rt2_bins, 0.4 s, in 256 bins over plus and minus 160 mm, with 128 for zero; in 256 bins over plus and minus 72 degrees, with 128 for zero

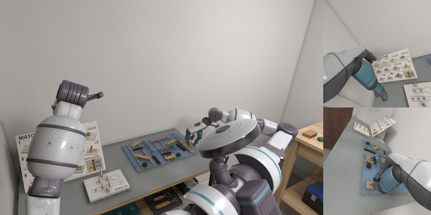R 570 -355 74, 7 7 -100, 65 76 9, 5, tips 21 39 153, 24 76 155, 8 54 93. L 659 397 449, 24 -8 -97, -97 -4 -24, 119, tips 22 14 152, 30 -130 154, 6 -130 154. Base. Camera -164 690 884, 64 -65 -40, -70 -71 3

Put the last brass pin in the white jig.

0 128 128 112 128 128 128 242 128 128 128 128 128 128 128 128 128 128 128 128 128 128 128 0 128 128 128 128 128 128 128 128 128 128 128 128
